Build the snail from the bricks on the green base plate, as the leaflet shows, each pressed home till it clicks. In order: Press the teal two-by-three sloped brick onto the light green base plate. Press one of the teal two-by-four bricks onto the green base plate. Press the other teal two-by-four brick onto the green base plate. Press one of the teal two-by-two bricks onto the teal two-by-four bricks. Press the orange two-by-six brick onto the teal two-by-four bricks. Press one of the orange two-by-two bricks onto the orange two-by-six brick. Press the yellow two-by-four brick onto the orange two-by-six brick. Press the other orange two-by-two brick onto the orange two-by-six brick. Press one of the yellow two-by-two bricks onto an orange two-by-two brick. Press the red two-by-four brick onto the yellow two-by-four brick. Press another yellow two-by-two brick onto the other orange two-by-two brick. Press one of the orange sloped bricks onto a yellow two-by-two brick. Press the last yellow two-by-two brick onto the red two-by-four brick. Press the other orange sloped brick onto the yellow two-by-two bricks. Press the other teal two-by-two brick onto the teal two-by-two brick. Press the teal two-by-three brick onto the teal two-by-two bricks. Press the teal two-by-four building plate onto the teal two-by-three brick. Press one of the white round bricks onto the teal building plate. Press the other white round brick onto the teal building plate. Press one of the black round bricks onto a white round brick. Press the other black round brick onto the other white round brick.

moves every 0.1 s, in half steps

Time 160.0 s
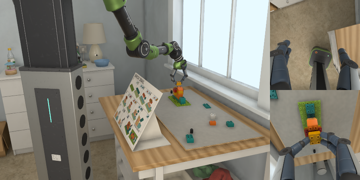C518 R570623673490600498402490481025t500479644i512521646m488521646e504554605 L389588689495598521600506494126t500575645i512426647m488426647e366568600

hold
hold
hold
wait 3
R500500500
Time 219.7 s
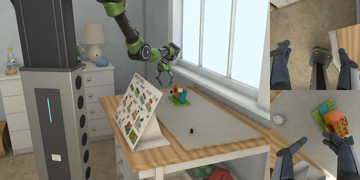C518 R547627678510599497597490479041t500470646i512528647m488528646e505559606 L389595690495598521600506494126t500575645i512426647m488426647e366574600

R427548568501422503500
R449532545502446501500
R472516522502472501500
R487506509502488501500
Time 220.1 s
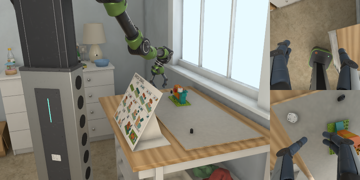C518 R539633685510600501599490510041t500470646i512528647m488528646e505553616 L389595690495598521600506494126t500575645i512426647m488426647e366574600

hold
hold
hold
B501500499
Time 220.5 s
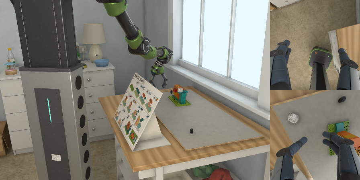C518 R539633686509600501599491510041t500470646i512528647m488528646e505552617 L389595689495598521600506494126t500575645i512426647m488426647e366574600

B506505495
B517512487
B529521477
B539527469
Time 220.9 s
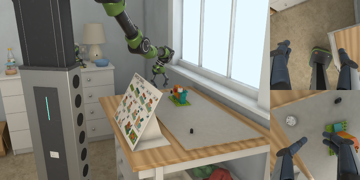C518 R541633688509600501599491505041t500470646i512528647m488528646e505552621 L392594699496598521599506490126t500575645i512426647m488426647e365574610

B546532463
B550534461
B550534461
B546532463
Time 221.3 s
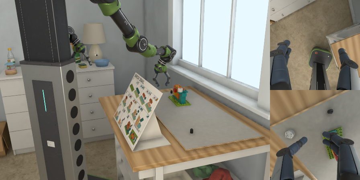C518 R546633699509600499599490494041t500470646i512528647m488528646e503552634 L399595727499598521597506478126t500575645i512426647m488426647e362574638

B538527469
B528520477
B517512486
hold
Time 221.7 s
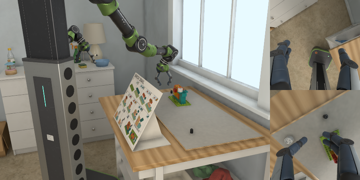C518 R550633703509600499599490488041t500470646i512528647m488528646e502553642 L405595739500598521596506472126t500575645i512426647m488426647e362574656

hold
hold
hold
hold
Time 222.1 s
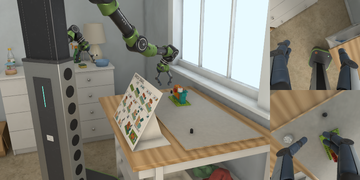C518 R550633701509600499599491488041t500470646i512528647m488528646e502552642 L405594737500598521596506473126t500575645i512426647m488426647e362574656

hold
hold
hold
hold
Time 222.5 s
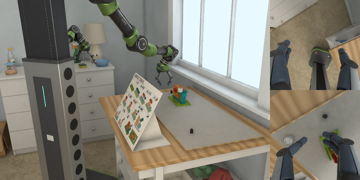C518 R550633702509600499599491488041t500470646i512528647m488528646e502552642 L405595738500598521596506473126t500575645i512426647m488426647e362574656

hold
hold
hold
R479502497500496500500
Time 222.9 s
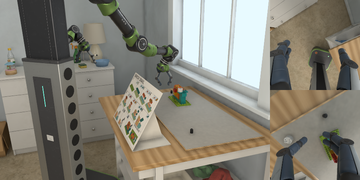C518 R550633702509600499599491488041t500470646i512528647m488528646e502552642 L405595738500598521596506473126t500575645i512426647m488426647e362574656

R456504495500494500500
R415510490500486500500
R383514486500482500500
R367522483500478500500
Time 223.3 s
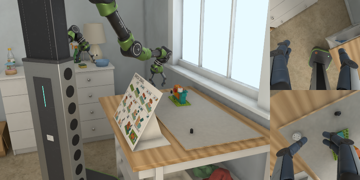C518 R536635700509600500599491496041t500470646i512528647m488528646e493559638 L405595738500598521596506473126t500575645i512426647m488426647e362574656

R375528485500480500500
R404528489500484500500
R435526492500490500500
R467524496
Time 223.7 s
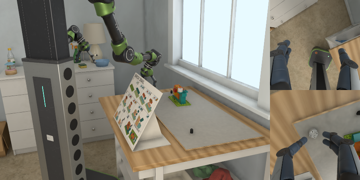C518 R520640699510600500599490505041t500470646i512528647m488528646e482566631 L405595738500598521596506473126t500575645i512426647m488426647e362574656

R486522498
R495516498
hold
hold
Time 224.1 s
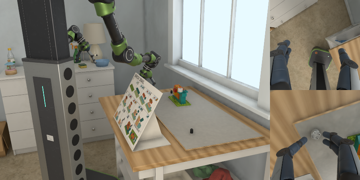C518 R519643698510600500599490505041t500470646i512528647m488528646e481566631 L405595738500598521596506473126t500575645i512426647m488426647e362574656

hold
R502520495
R506540492
R508548493
R504538495t500504500i500496500m500497500
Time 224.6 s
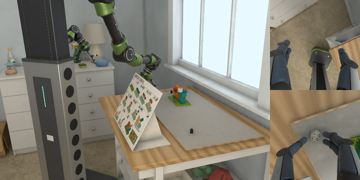C518 R520647698509600500599491505041t500470646i512528647m488528646e483565632 L405595738500598521596506473126t500575645i512426647m488426647e362574656

R501522498t500512500i500488500m500489500
R499512497m500489500
Rt500508497i500493498m500494499
Rt500518492i500486494m500486495
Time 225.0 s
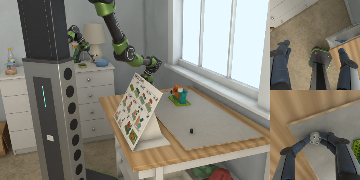C518 R520651698510600500599490505025t500479646i512520647m488521647e483565633 L405595738500598521596506473126t500575645i512426647m488426647e362574656

Rt500528485i500478490m500478491
Rt500529485i500476490m500477490
Rt500529485i500475490m500476490
R498496499i500475489m500475489
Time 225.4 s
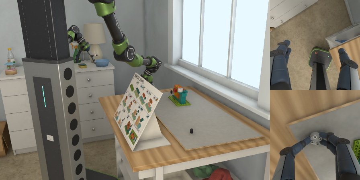C518 R520651698510600500599490505022t500481644i512520646m488520646e483565633 L405595738500598521596506473126t500575645i512426647m488426647e362574656

R498486499
R499476497500502500500
R509466491500506500500
R523458480500512500500
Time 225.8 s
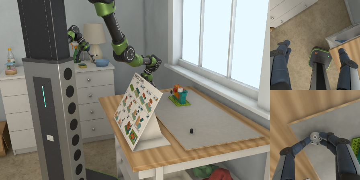C518 R521648697510600500599490504021t500481644i512520646m488520646e483565632 L405595738500598521596506473126t500575645i512426647m488426647e362574656

R548442463500522500500
R571426447500532500500
R594418435503542499500
R606416432504548495500
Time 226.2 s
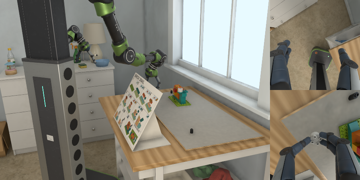C518 R531637690510600499599490488021t500481644i512520646m488520646e484567626 L405595738500598521596506473126t500575645i512426647m488426647e362574656

R615418432505552494500
R618420431505552494500
R617422428504552495500
R615426423503552497500
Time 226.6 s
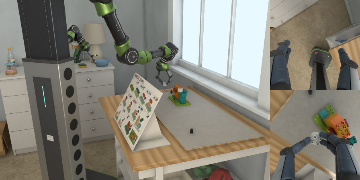C518 R551624679512599499590489459021t500481644i512520646m488520646e489566622 L405595738500598521596506473126t500575645i512426647m488426647e362574656

R613442411500552500500
R610462403498552504500
R600490403495546506500
R583512410495540506500
